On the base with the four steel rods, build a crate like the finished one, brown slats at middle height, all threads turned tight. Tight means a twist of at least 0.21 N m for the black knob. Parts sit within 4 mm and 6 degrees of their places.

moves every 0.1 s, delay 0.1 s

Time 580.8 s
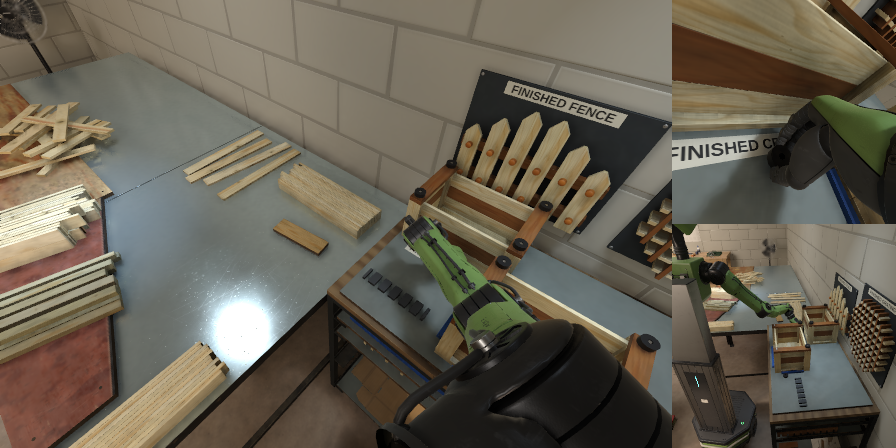C547 R577696383500600500599500515024t515526624i524566625m507564626r490540561e562622309 E465547

hold
R499497500
R499491500499500499500t502513497r500501497
R498485500499499498500
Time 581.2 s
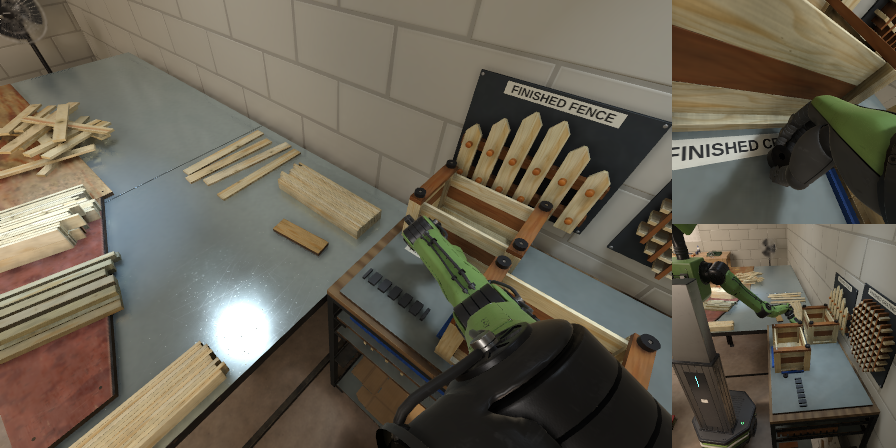C547 R577694383501600500599499515024t515526624i523566625m507564626r490542558e563622309 E465547

R495481501500497498500
R489478501500492498500
R482474500501487498500
R477471497501484498500
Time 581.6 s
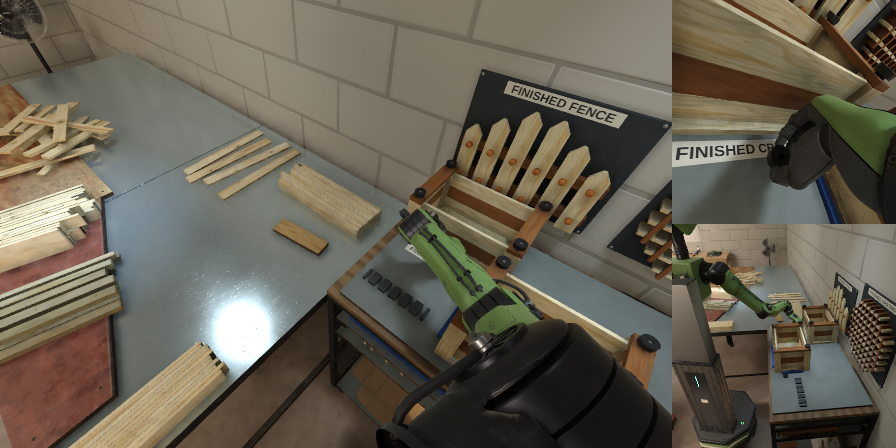C547 R573685383504600500597496526024t515526624i524566625m507564626r490542556e567622306 E465547

R473470492501483498500
R471470487500482498500
R470470483500481498500
R469470479500481498500
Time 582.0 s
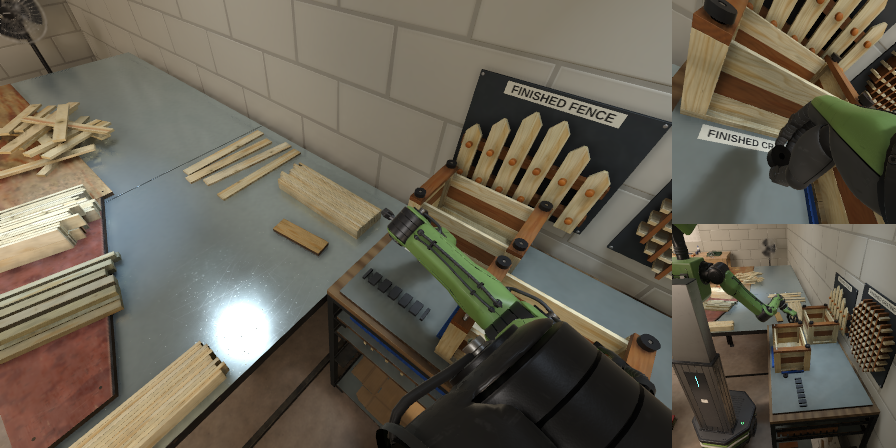C547 R561671378508600503586492550024t515526624i524566625m507564626r490542556e575622300 E465547

R469471475500482498500
R472473472500483498500
R475475472499484498500
R480480475499486499500
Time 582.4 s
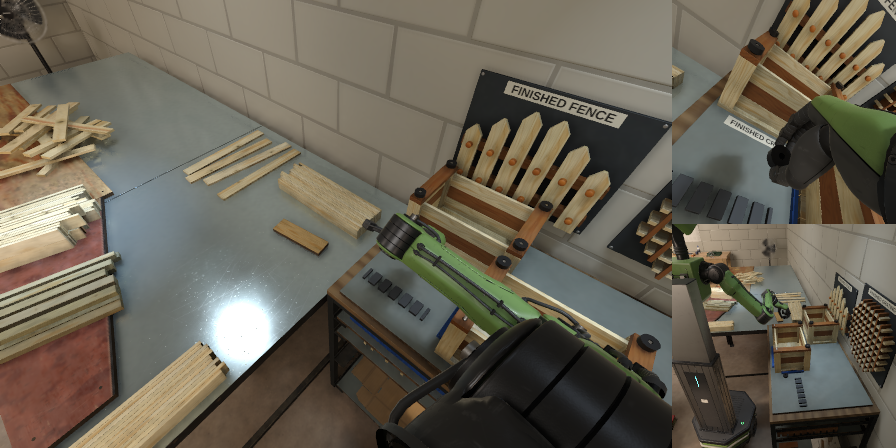C547 R550659366510599505570489571024t515526624i523566625m507564626r490542556e581621294 E465547

R485486481499490499500
R491492488499494500500
R495497496500498500500
hold
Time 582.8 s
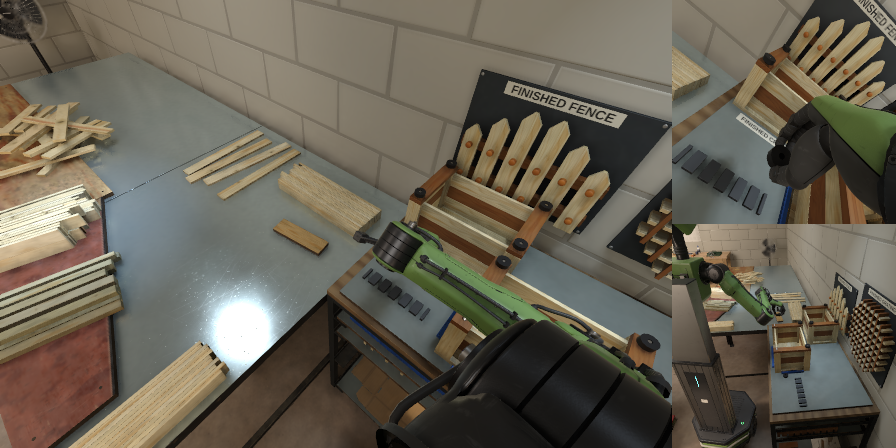C547 R546655361510599506562489577024t515526624i524566625m507564625r490542556e583620292 E465547

hold
R500500500
R500497499
R500491499e500491500
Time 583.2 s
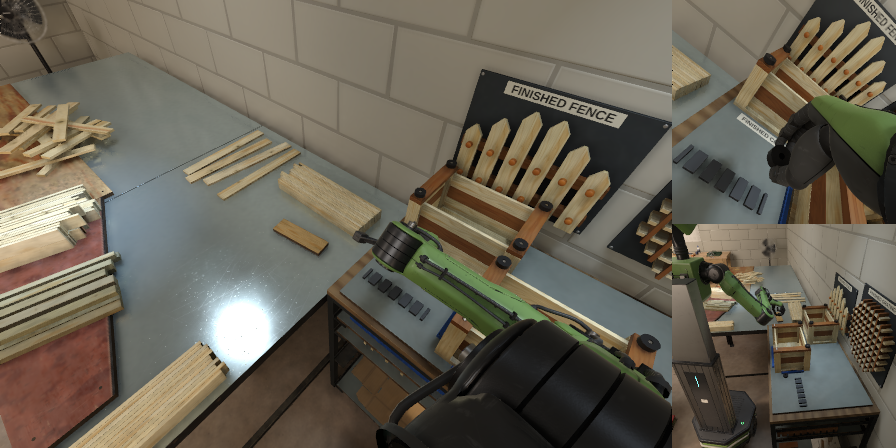C547 R546655361510599506563489577024t515526624i524566625m507564625r490542556e583620292 E465547

R500483500e500483500
R500477500e500478501
R500475500e500478501
R500477500e500478501
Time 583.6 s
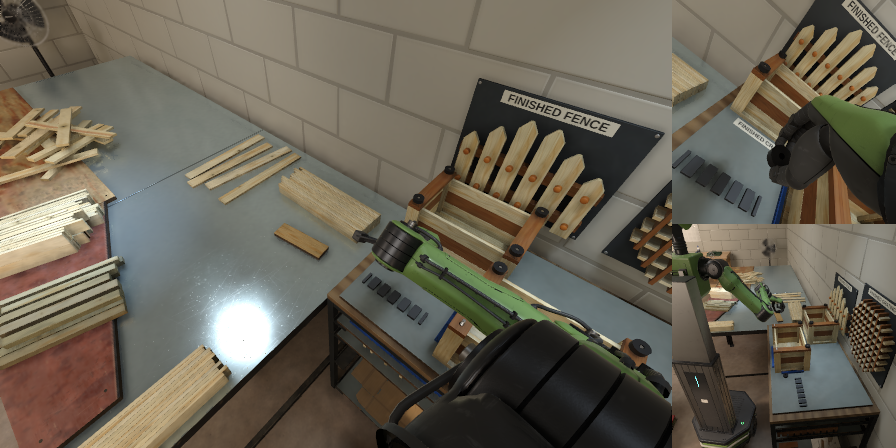C547 R546654361510599506563489577024t515526624i524566625m507564626r490542556e583620293 E465547

R500483500e500480498
R500492500e500488498
hold
hold
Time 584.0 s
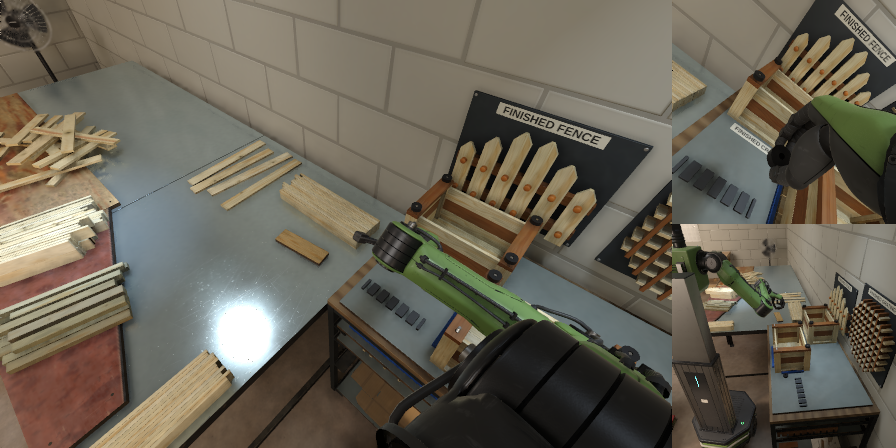C547 R546655361510599506563489577024t515526624i524566625m507564625r490542556e583620292 E465547

hold
hold
hold
B500500491
B500500475
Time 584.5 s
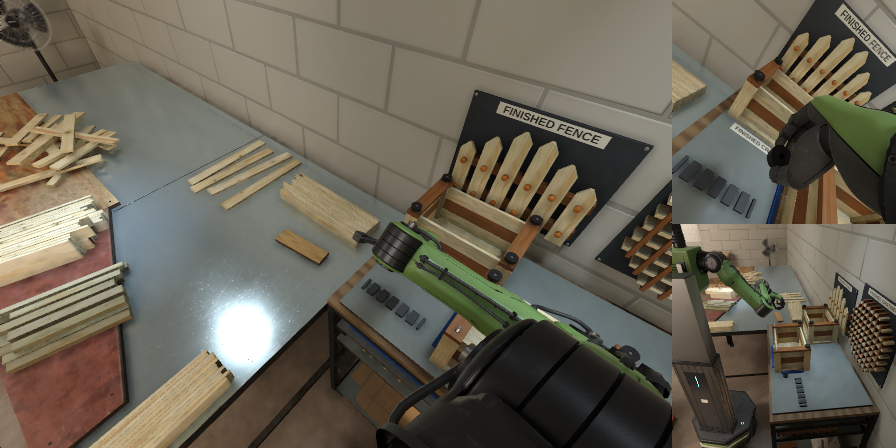C547 R546655361510599506563489577024t516526624i524566625m507564625r490542556e583620292 E465547

R501500499 B500500456
B500500443
R502500499 B500500437
B500500439
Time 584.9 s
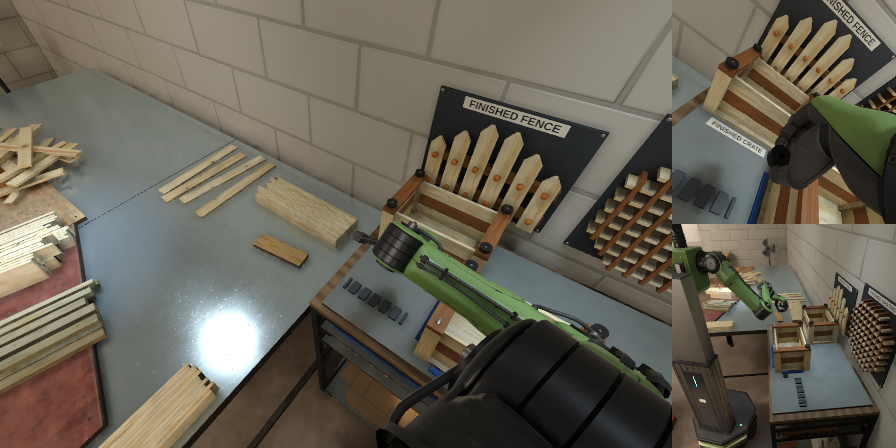C547 R546655361510599506563489577024t516526624i523566625m507564625r490542556e585620290 E465547

B500500448
B500500462
B500500481
R498499500
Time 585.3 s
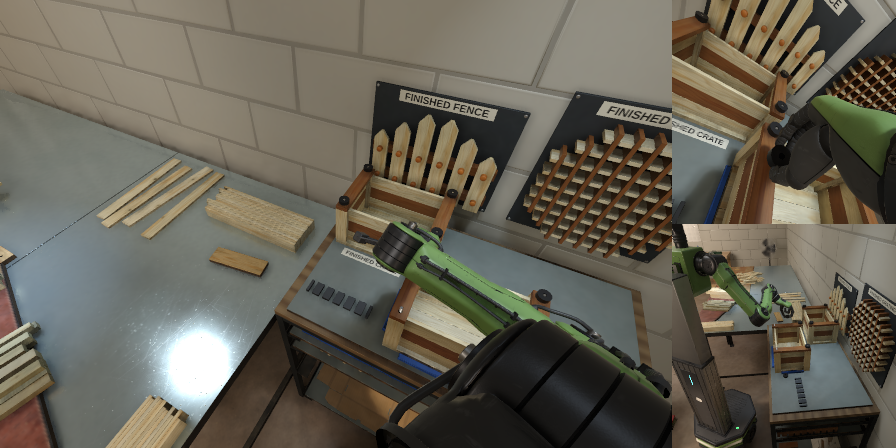C547 R546655361510599506563489577024t516526624i523566625m507564625r490542556e583620292 E465547

hold
hold
hold
R500500500
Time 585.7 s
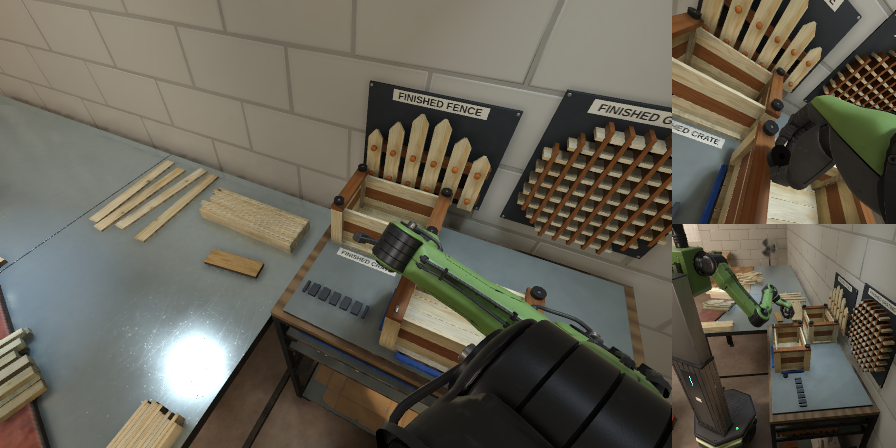C547 R546655361510599506563489577024t516526624i524566625m507564625r490542556e583620292 E465547

hold
hold
R496498493500497500500
R492495484500494500500
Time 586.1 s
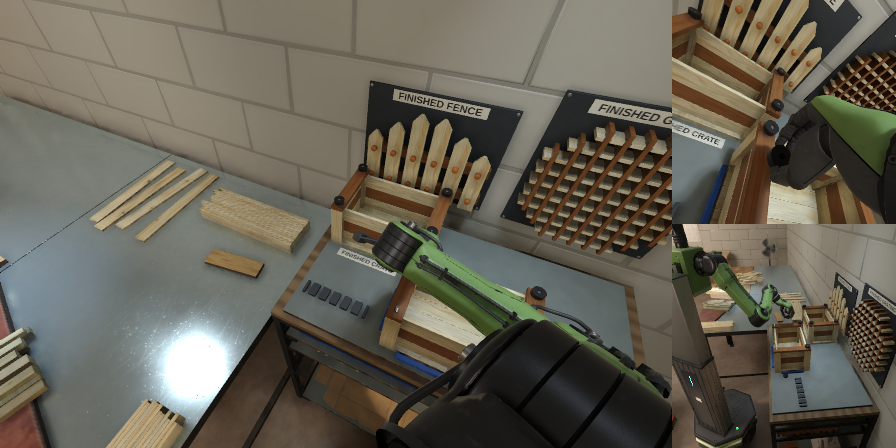C547 R546655361510599506562489578024t516526624i524566625m507564625r490542556e583620291 E465547

R488492473499491501500t500513497i500494499m499493497r500501500
R485491465499488501500
R484493461498486502500
R485497462497487503500
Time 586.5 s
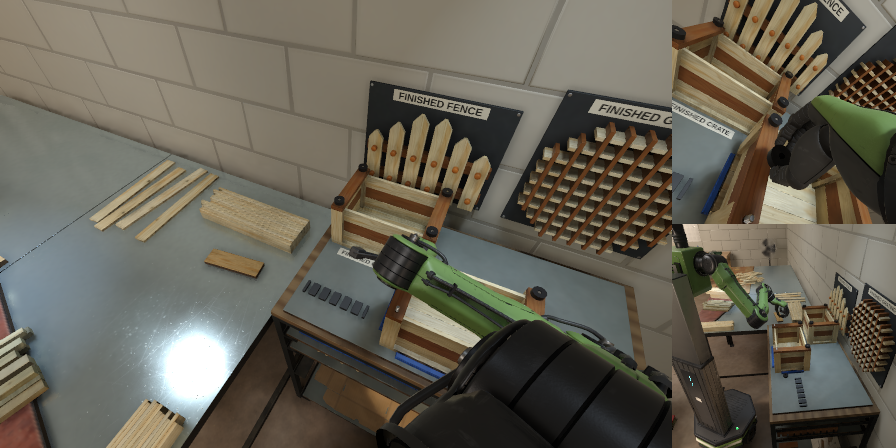C547 R540652349508599506550491586023t515527624i524566626m506563625r490543556e588619285 E465547

R490510474497491504500
R495521489497495504500
R498521497497498502500
R499515500498500502500
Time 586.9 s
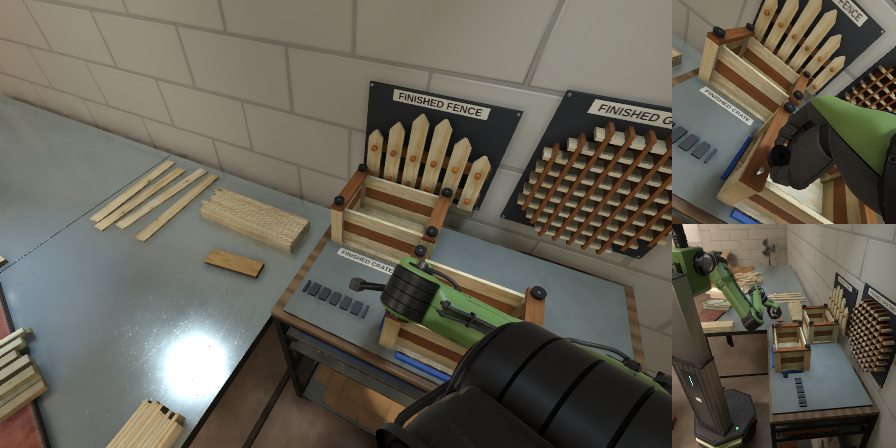C547 R537657340503600503540496592023t515527624i525566626m506563625r490543556e591620279 E465547

R499510500499500501500t502512497m500494498
R500507499499500501500
R500504499
hold
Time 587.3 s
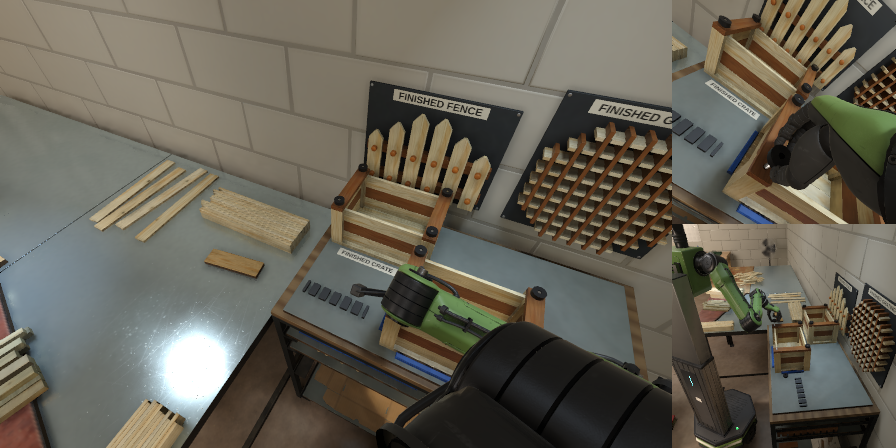C547 R537661339501600501540498592023t515527624i525566626m506563625r490543556e590620277 E465547

hold
hold
R500502501
R500504501500499501500
R500505500500498501500
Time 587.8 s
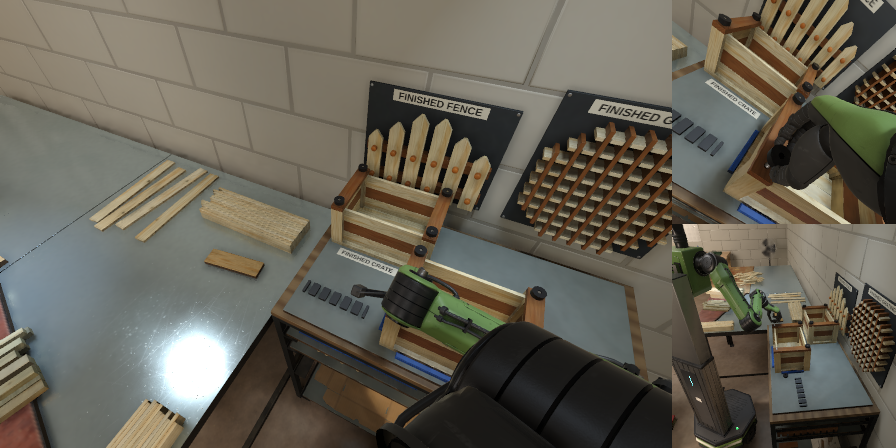C547 R537662339501600501540499592023t515527624i525566626m506563625r490543556e591620277 E465547

R500505500
R500505500500499501500
R499505500500499501500
R500503500500499500500
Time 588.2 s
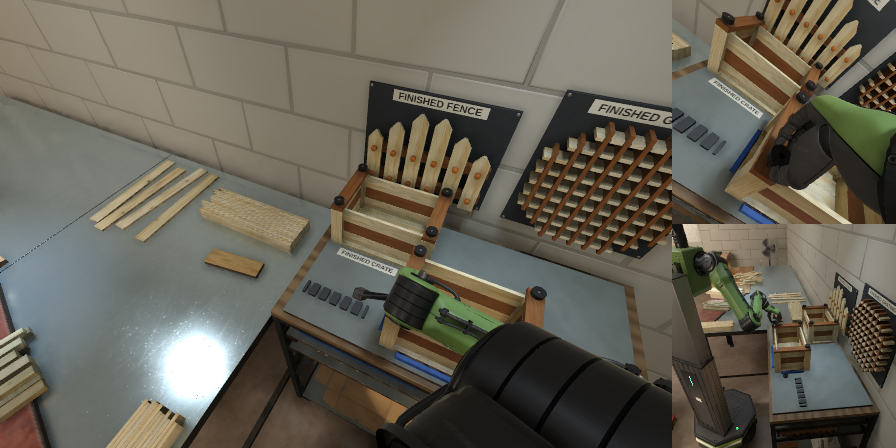C547 R537664339499600501538499593023t515527624i525566626m506563625r490543556e591620276 E465547

hold
hold
R500501500500499500500t502513497i498493498m500495498
R500503500
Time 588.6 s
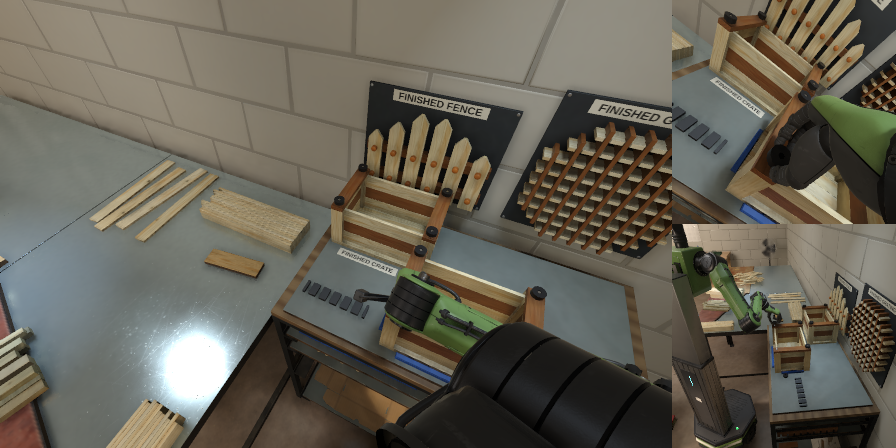C547 R537664340499600501537499593023t515527624i525566626m506563625r490543556e591620276 E465547

R500504500500499500500
R500504500500499500500
hold
hold
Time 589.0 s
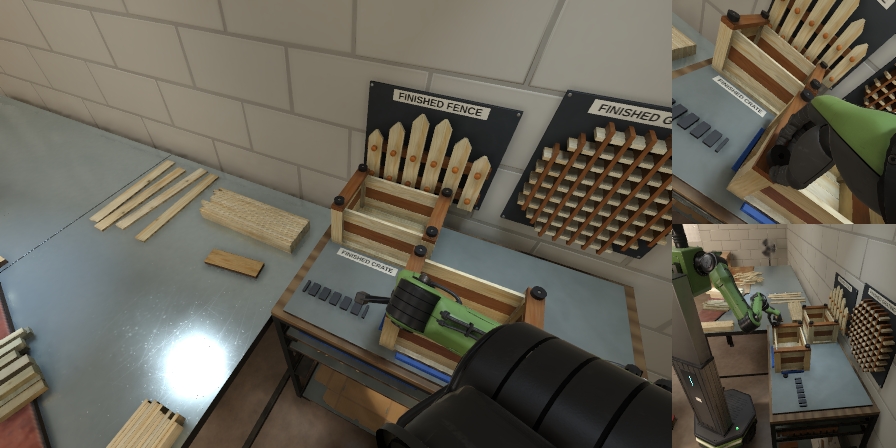C547 R537666339499600501535500594023t516526624i524566625m506563625r490543556e592619275 E465547

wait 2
R500501500499503500500
R500501500499505501500
R500501500499508502500
R501501500499510503500
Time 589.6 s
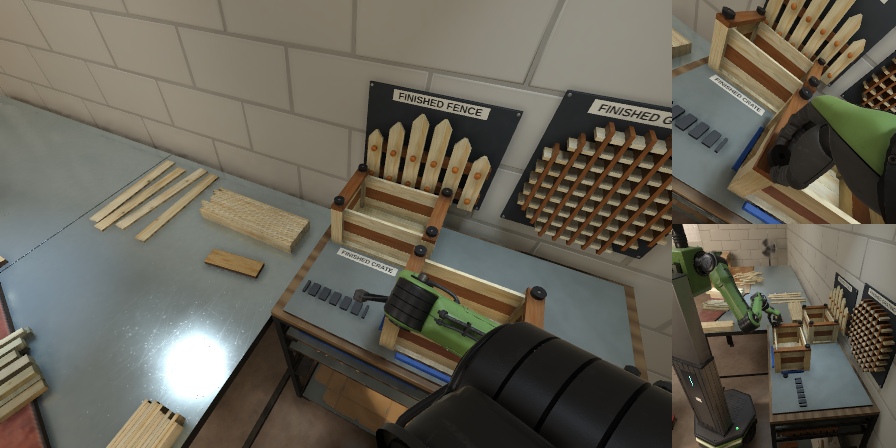C547 R537666339498600500542501591023t515526624i524566625m506563625r490543556e590621275 E465547

R501501500499513503500
R501501500499515503500
R501501500499515503500
R501501500499515503500m500496499
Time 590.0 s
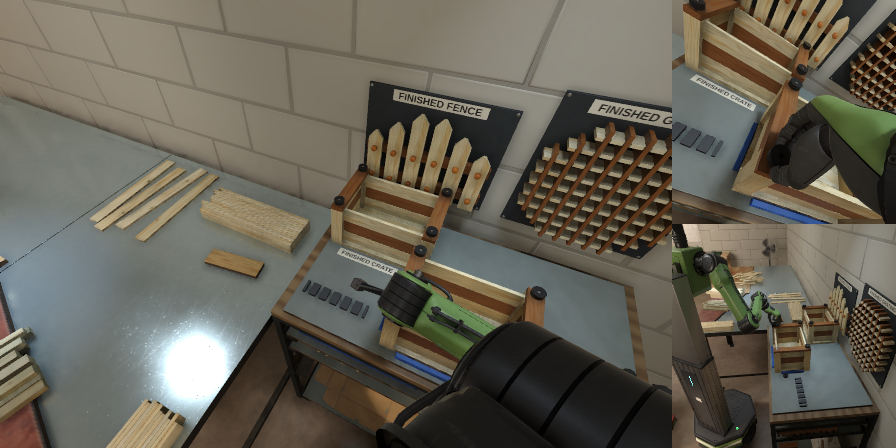C547 R537666339493600500559504581023t515526624i524565625m506563625r490543556e586624276 E465547

R500501500499514502500
R500500500499511501500
R500501500499509501500
R500501500499507500500
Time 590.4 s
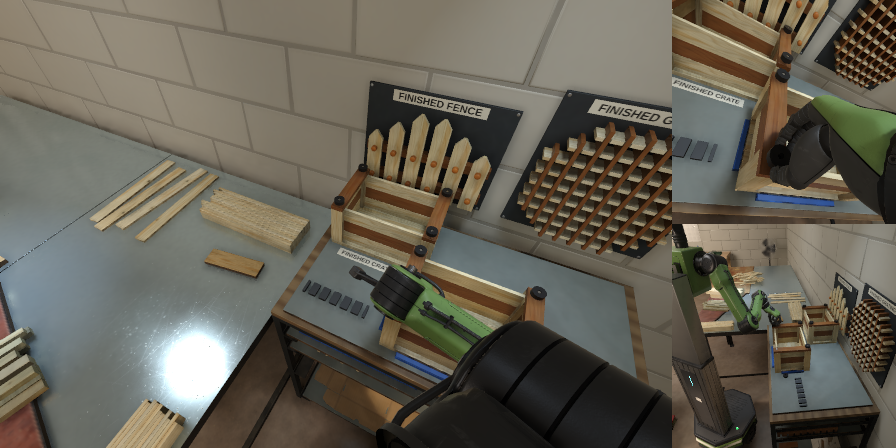C547 R537666339491600500572507570023t515526624i524565625m506563625r490543556e582627276 E465547

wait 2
R500500501500500500500t502510498i499495499m500498500
Rt501503500i500498500m500499500
Rt500499500i500501500m500501500
Rt500498500i500503500m500502500
R499501500t500498500i500504500m500504500
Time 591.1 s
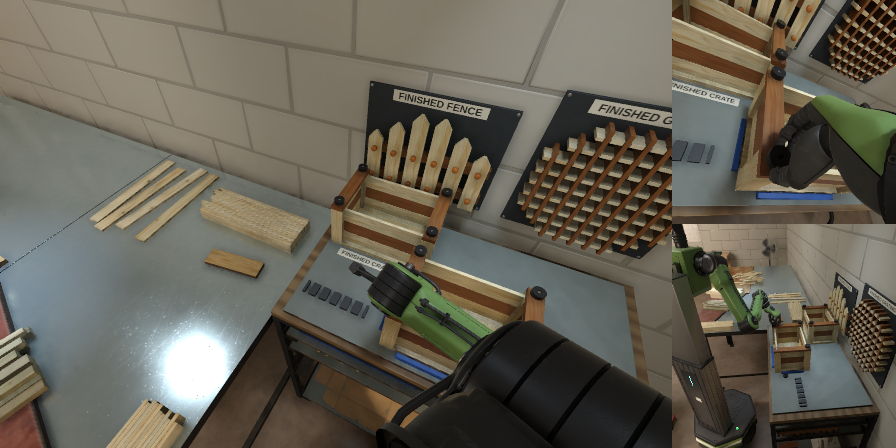C547 R537666339491600500574507567026t514524625i524566625m506563625r490543556e581628277 E465547

Rt500497500i500505500m500505500
Rt501491499i500510500m500513500r500498504
Rt501493499r500499505
Rr500499505
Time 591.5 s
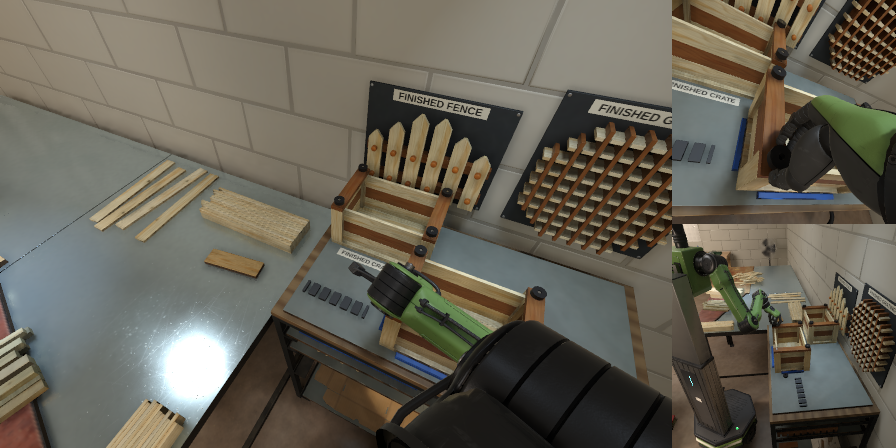C547 R537666339491600500574507567036t514520625i524572625m506570625r490543557e581628277 E465547

Rt500499500r500499505
R500499500r500499505
R500493500500500499500r500499504
R499487499
